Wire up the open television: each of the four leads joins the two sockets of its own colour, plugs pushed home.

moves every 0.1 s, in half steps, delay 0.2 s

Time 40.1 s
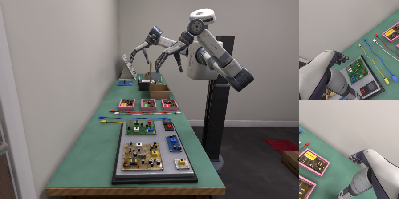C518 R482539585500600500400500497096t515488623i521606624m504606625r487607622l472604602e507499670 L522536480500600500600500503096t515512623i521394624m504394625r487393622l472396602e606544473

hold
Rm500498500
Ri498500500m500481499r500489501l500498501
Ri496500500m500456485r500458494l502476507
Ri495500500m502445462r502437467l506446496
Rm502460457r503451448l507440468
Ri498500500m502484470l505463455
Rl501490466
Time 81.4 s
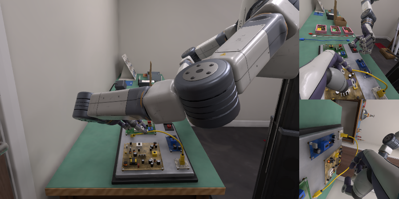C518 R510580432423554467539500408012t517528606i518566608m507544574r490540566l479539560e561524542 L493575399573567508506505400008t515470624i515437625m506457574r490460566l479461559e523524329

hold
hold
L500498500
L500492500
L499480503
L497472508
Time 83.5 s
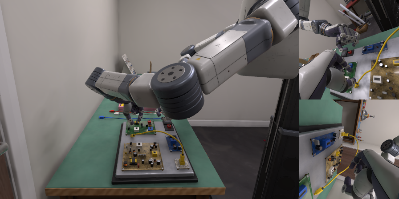C518 R509580433423555467540500408012t517528606i518566608m507544574r490540566l479539560e560523542 L484580425509598517417517446008t515470624i515437625m506457574r490460566l479461559e513528348

L497532514506508508500
L498518505
hold
hold
hold
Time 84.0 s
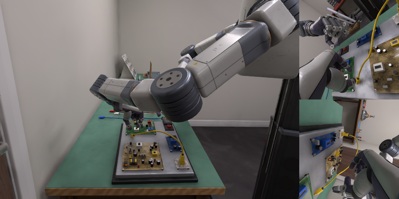C518 R509580433423555467540500408012t517528606i518566608m507544574r490540566l479539560e560523542 L483588429501597524410511457008t515470624i515437625m506457574r490460566l479461559e513532352

hold
hold
L502500499
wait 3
L500516504497498503500
L499530509493494505500
L501542513492494508500
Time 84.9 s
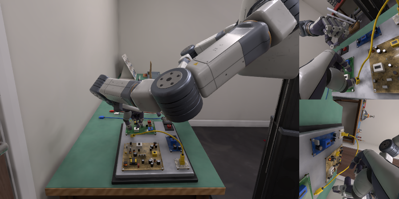C518 R509580433423555467540500408012t517528606i518566608m507544574r490540566l479539560e560523542 L483588429501597523410511457008t515470624i515437625m506457574r490460566l479461559e513532352

L500538511494494507500
L501534508
L500524504
hold
hold
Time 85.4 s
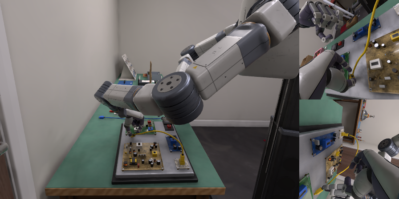C518 R509580433423555467540500408012t517528606i518566608m507544574r490540566l479539560e560523542 L483596431495598519412505453008t515470624i515437625m506457574r490460566l479461559e514534354

L500500500
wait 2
L500500500498502501500t500495500i500505500
hold
L499500503498502501500t500495500i501506500
Lt500495500i501506500
Lt500496500i501505500
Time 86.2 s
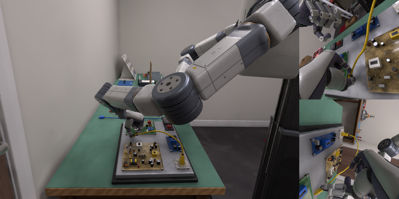C518 R509580433423555467540500408012t517528606i518566608m507544574r490540566l479539560e560523542 L483598431495598518411504454002t515466624i516441626m506457574r490460566l479461559e514535356

Lt500495500i501506500
Lt500498499i500503499
Lt500493498i501508498m500500499r500500499l500500499
Lt501489496i502512496m500500497r500500497l500500497
Ll501500497
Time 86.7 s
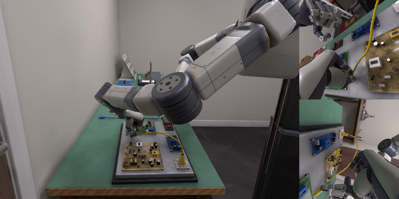C518 R509580433423555467540500408012t517528606i518566608m507544574r490540566l479539560e560523542 L483598431495598518411504454000t515463625i516445626m506457574r490460566l479461559e514535356

Lm500500497r500500497
Lt500489497m500500497r500500497l501499498
Lt500488496i501511496m500500497r500500497l500500498
Lm500500497r500500497l500500498
Lt500490497i501509497m500500497r500500497l500500498
Lm500500497r500499498
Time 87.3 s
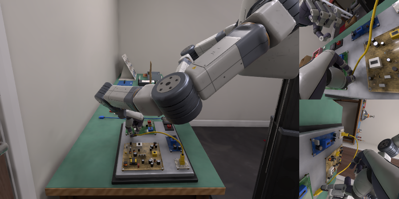C518 R509580433423555467540500408012t517528606i518566608m507544574r490540566l479539560e560523542 L483598431495598518411504454000t515462625i517447626m506457569r490460561l479460555e514535356

Lm500499498l500499499
Lr499498500l500499500
Lm500499500
L500490500497496497500m500500501
L499472498494490492500
L501450493489480483500e489480489
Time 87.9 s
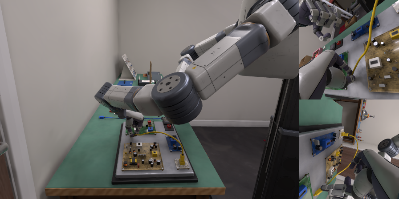C518 R509580433423555467540500408012t517528606i518566608m507544574r490540566l479539560e560523542 L483598431495598518411504454000t515462625i516446626m506456565r490458559l478459553e514535356

L508434484484468472500r500500501l500500501e491474478
L516428472478454462500m500500501
L524434458472444453500
L528452447470438448500
L533474439468434444500
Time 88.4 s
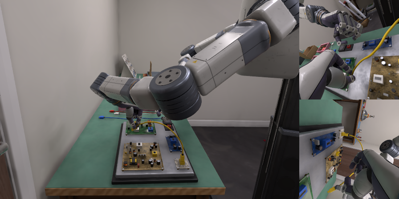C518 R509580433423555467540500408012t517528606i518566608m507544574r490540566l479539560e560522542 L486585427513599506428514432000t515462625i516446626m506456567r490458560l478459554e512530352

L537492433466434445500
L538502430467438447500
L537508433470442449500e541484431
L535514438476450458500
L532522446481462469500
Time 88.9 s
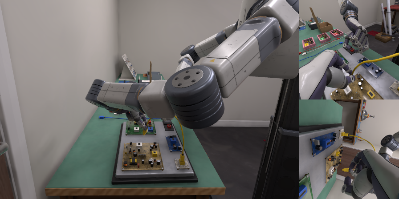C518 R509580433423555467540500408012t517528606i518566608m507544574r490540566l479539560e560522542 L496579411555583499481511403000t515462625i516446626m506456567r490458560l478459554e519528337

L527532454487476479500
L519534468493488488500
L511530485
L504520494
hold
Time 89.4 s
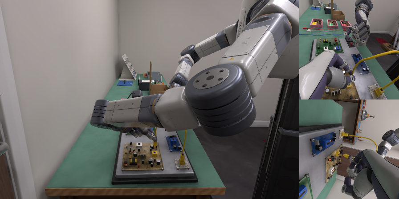C518 R509580433423555467540500408012t517528606i518566608m507544574r490540566l479539560e560522542 L503585400571570505506500400000t515462625i516446626m506456567r490458560l478459554e527526326

hold
hold
L499502503502500504500
L497506503504500505500
L497510503504500505500
L497510503504500505500
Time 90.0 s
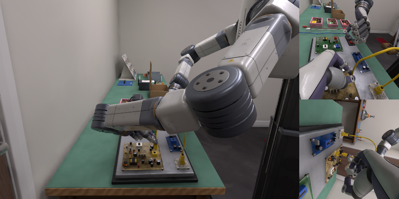C518 R509580433423555467540500408012t517528606i518566608m507544574r490540566l479539560e560523542 L503587399571571504506500400000t515462625i516446626m506456567r490458560l478459554e528527326

L497508503
L499506503
L501504502501500502500
hold
L500500500
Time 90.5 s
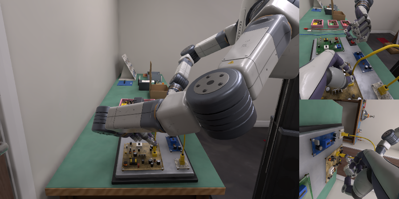C518 R509580433423555467540500408012t517528606i518566608m507544574r490540566l479539560e560523542 L502589400568573507506503400000t515462625i516446626m506456567r490458560l478459554e528528327

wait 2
L499502498
L499504498
L499506498
L500508500
L500510500
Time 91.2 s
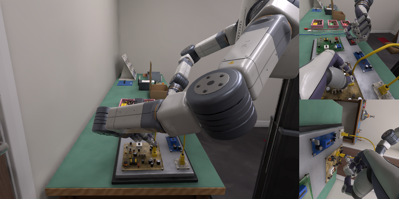C518 R509580433423555467540500408012t517528606i518566608m507544574r490540566l479539560e560523542 L502590400568573507506504400000t515462625i516446626m506456567r490458560l478459554e528528327

L500512500
L501512497
L503514497t500489497i501511496m500500499r500500499
Lt501488496i502512496l501500499
L505514496t500487496i502513495m500500498r500500498l501500498
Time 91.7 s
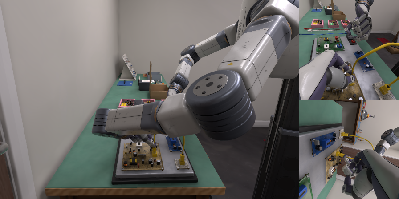C518 R509580433423555467540500408012t517528606i518566608m507544574r490540566l479539560e560522542 L502591401568573507506504400000t516462625i517446626m506456567r490458560l478459554e528529328

Lt501486496i503514495m500499497r500499498l500499498
hold
hold
Lm500500499r500500498l500500499
hold
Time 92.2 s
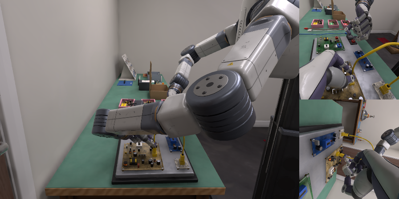C518 R509580433423555467540500408012t517528606i518566608m507544574r490540566l479539560e560523542 L502591400568573507506504400000t516462625i518446626m506455564r490458558l478459552e528529327

L505512496500498500500
L507510495500494500500
L507508495498492501500
L508508494497490499500
L506510493499490498500
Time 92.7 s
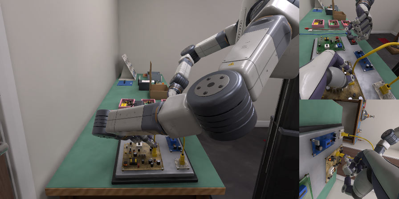C518 R509580433423555467540500408012t517528606i518566608m507544574r490540566l479539560e560523542 L502591400567573509508504400000t517461625i519446627m506455563r490458556l478458551e529529327

L504512494
L503514497
L503514497498498501500
hold
hold
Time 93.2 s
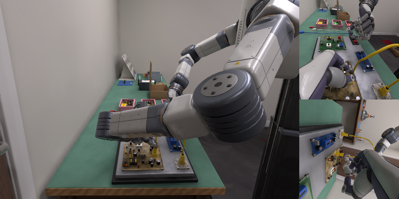C518 R509580433423555467540500408012t517528606i518566608m507544574r490540566l479539560e560522542 L503591400568573512514504401000t517461625i519446627m506455563r490458556l478458551e530528325

L499512498
hold
hold
hold
L499510498
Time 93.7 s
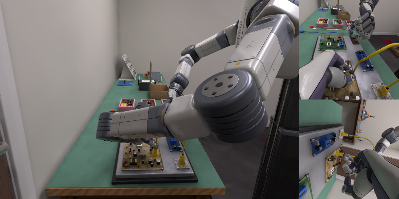C518 R509580433423555467540500408012t517528606i518566608m507544574r490540566l479539560e560523542 L503592400567573513515504401000t518461625i519446627m506455563r490458556l478458551e531528324

L497508499
L496510500
L496512500
L498516496
L500522496
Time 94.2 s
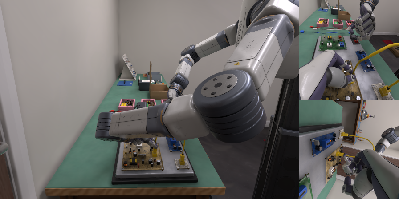C518 R509580433423555467540500408012t517528606i518566608m507544574r490540566l479539560e560523542 L503592400567573513515504401000t517461625i519446627m506455563r490458556l478458551e530528325

L502524495
L502526495
L502522495
hold
hold
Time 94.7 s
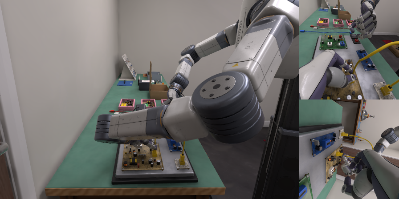C518 R509580433423555467540500408012t517528606i518566608m507544574r490540566l479539560e560523542 L502593400567573513515504401000t518461625i519445627m506455563r490458556l478458551e530529326

L505520496
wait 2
L506512498t497489496i500514495m500500501r500500501
L504502498t496498498i499506497m500501505r500500503l501502502
L504496500t496507499i498495499m500502508r500502508l501502506
L503490501t497510500i499490499m500500506r500501506l501502508
R500498500 L496484500t498511500i498489499m500500506
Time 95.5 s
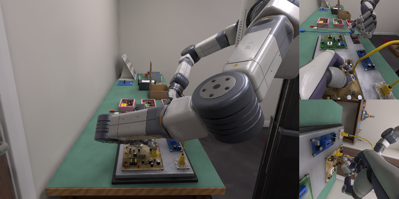C518 R509580433423555467540500408012t517528606i518566608m507544574r490540566l479539560e560523542 L502593400567573513514504401000t518461625i518445627m506456565r490458557l478459552e530529325

R502496499 L490478498t499506500i498493500m500500502r500500502l500500502
R502490499 L480462498i498498500m500500502r500500502l500500501e488480496
R500486500 L470444495m500500502
R500482500 L463430494r500500502
R500482500 L464430491r500501501
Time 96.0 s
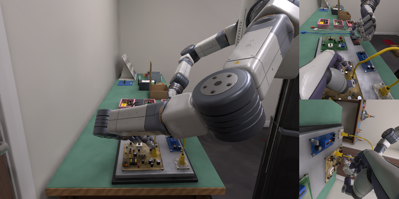C518 R509579432423555467540500408012t517528606i518566608m507544574r490540566l479539560e560522542 L501589399567573512514503401012t515472624i515434625m506456573r490459564l478461559e530527324

R500486500 L470442495t500499500r500501501
R500490500 L480460498
L490480498
hold
hold
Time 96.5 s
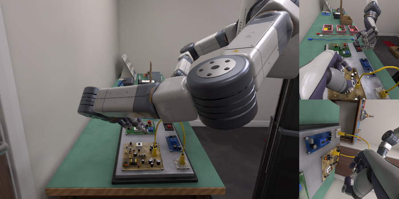C518 R509575433423555467540500408012t517528606i518566608m507544574r490540566l479539560e559519543 L493574398567573512514503401011t515472624i515434625m506457574r490460566l478461560e526522324

R500500500 L500502500
hold
B501496500
B505486500
B510471499
B515457499
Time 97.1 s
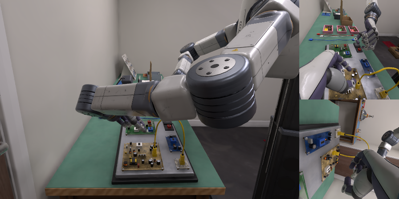C518 R509575433423555467540500408012t517528606i518566608m507544574r490540566l479539560e559519544 L492573398567573512514503401011t515471624i515434625m506457575r490460566l478461560e526521324

B519449499
B520445499
B519447498
B517454499
B512467499
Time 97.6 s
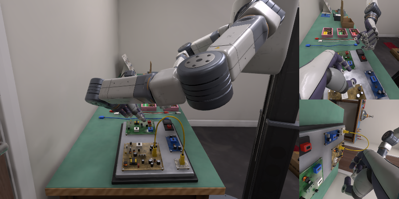C518 R508575453423555467539500408012t517528606i518566608m507544574r490540566l479539560e559519566 L492573418567573512514503401011t515471624i515434625m506457575r490460566l478461560e525521347

B506483500
hold
hold
hold
hold
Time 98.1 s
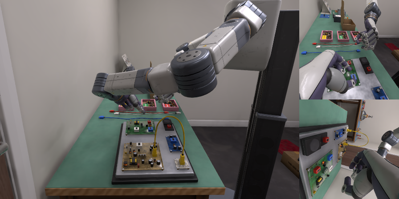C518 R508575473423555467539500408012t517528606i518566608m507544574r490540566l479539560e559519583 L491573438567573511514503401011t515471624i515434625m506457575r490460566l478461560e524521363

hold
hold
hold
hold
R503498503499506498500t500501500 L498498505500500504500i500501500
